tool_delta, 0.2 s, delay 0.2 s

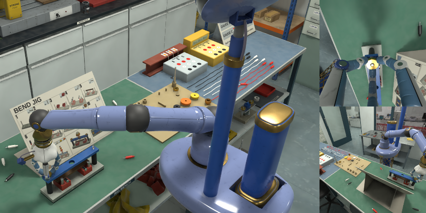R -360 1095 1089, -2 100 2, -23 -2 97, 24, tips 0 -21 146, 17 9 146, -17 9 146. Base. Camera 1218, 3 58 82, 100 -5 0

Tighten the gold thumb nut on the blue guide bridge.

R500500500500501607485t500511495i485494492m514491492 B500500500
